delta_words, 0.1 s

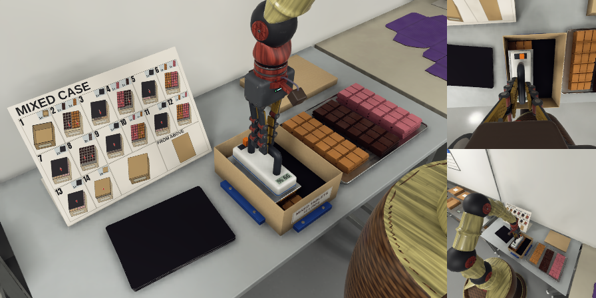R 86 598 655, 1 100 0, 80 0 60, 17. Base. Camera 778, -1 69 72, 100 1 0

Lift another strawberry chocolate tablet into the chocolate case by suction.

R right 14 up 37 away 16 tipaway 0 close 8 B500500500
